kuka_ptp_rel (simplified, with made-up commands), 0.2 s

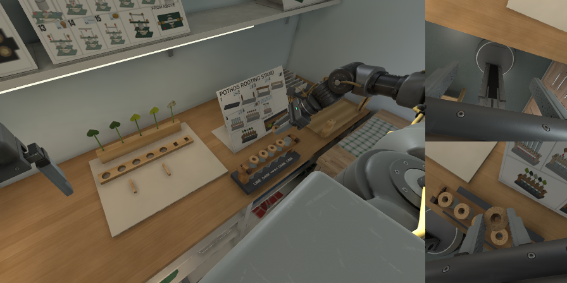R joints 98 97 -114 90 -48 24 -132, 396 -625 1083, 44 37 -82, 64 -77 0, 34. L joints 145 11 -113 121 -51 41 -157, 379 75 1349, 0 0 -100, 0 -100 0, 110. Torso joints 919. Base. Head -40 46. Camera 112 -52 1616, 53 -45 -72, -64 -77 0

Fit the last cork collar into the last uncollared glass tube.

R: PTP_REL {A1 -3.12, A2 -1.14, A3 -0.51, A4 -8.56, A5 -0.14, A6 6.10, A7 -6.42}
R: GRIP(23.7)
L: PTP_REL {A1 -0.05, A2 0.03, A3 -0.09, A4 -0.08, A5 -0.02, A6 0.00, A7 -0.15}
